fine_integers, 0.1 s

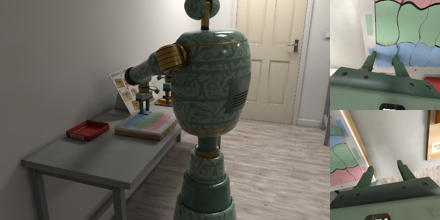R 419 -187 106, 1 -1 -100, 31 -95 1, 67. L 489 -31 62, 0 1 -100, -17 98 1, 49. Base. Camera -836 1225 708, 64 -69 -33, -74 -67 -1
41894,-18735,10616,30943,4837,56,6707,48886,-3107,6220,-2752,31273,112,4867,0,0,0

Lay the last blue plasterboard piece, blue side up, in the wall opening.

41891,-18722,10617,30940,4837,56,6707,48831,-3115,6267,-2758,31272,115,6267,5,-4,4
